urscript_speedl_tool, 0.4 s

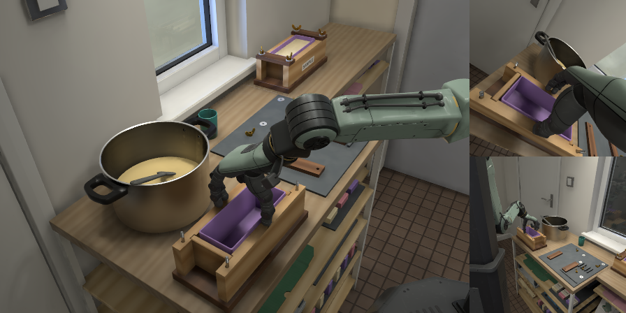R -8 587 618, 0 100 0, -80 0 60, 90, tips 20 2 148, 31 110 150, 8 112 150, -14 49 76. Base. Camera 703, -3 60 80, 100 4 0

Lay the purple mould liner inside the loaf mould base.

speedl(in_tool([0.000, 0.000, -0.018, 0.00, 0.00, 0.00]), a=5)
rq_move(54)
set_thumb([0.000, 0.000, 0.000])
set_index([0.000, 0.000, 0.000])
set_middle([0.000, 0.000, 0.000])
set_ring([0.000, 0.000, 0.003])
set_base([0.000, 0.000, 0.000])
